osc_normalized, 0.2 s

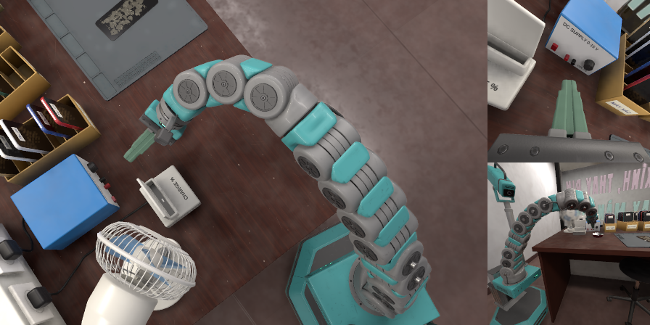R 578 434 809, -7 78 -62, 81 41 42, 0. Camera 295 320 1694, 18 -10 -98, -44 -90 1

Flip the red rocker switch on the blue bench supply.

[-0.057, 0.048, -0.031, 0.014, -0.042, 0.086, 1.00]
